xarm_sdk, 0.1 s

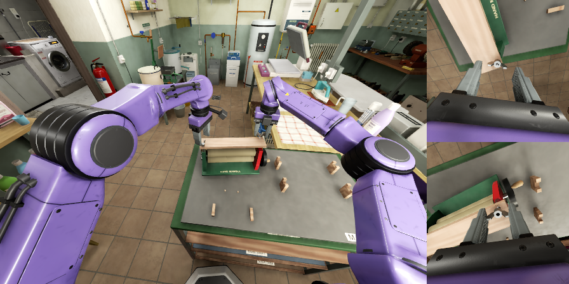R 626 -258 1071, 1 0 -100, -28 -96 0, 38. L 588 13 1093, -1 -1 -100, -85 53 0, 56. Base. Camera 133 -6 1499, 72 -4 -69, -6 -100 0
right.set_servo_cartesian([625.6, -258.5, 1071.4, 179.9, -0.4, -16.4])
right.set_gripper_position(348)
left.set_servo_cartesian([587.6, 13.0, 1093.3, -179.9, -0.7, -122.3])
left.set_gripper_position(509)
base.move(0.0, 0.0, 0.0)

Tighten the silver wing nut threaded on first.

right.set_servo_cartesian([625.5, -258.2, 1071.5, 179.9, -0.4, -16.4])
right.set_gripper_position(267)
left.set_servo_cartesian([587.8, 12.9, 1093.2, -180.3, -0.5, -122.5])
